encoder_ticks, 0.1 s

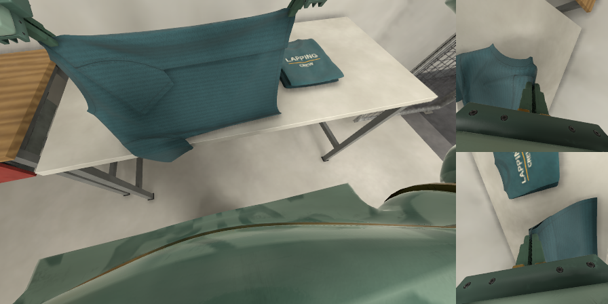R joints 107 51 -82 90 104 -95 -22, 631 -312 313, 53 0 -85, -85 0 -53, 3. L joints 104 51 -78 90 103 -98 -22, 633 313 311, 53 0 -85, 85 -1 53, 3. Torso joints 301. Base. Camera 142 -14 516, 43 -10 -90, -22 -97 0
3268,2632,1113,3073,3234,963,1799,3,3230,2628,1162,3069,3221,937,1795,3,301,0,0,2048

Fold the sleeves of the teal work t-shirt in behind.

3268,2632,1114,3073,3232,964,1799,1,3230,2628,1162,3069,3219,938,1795,2,301,17,0,2048
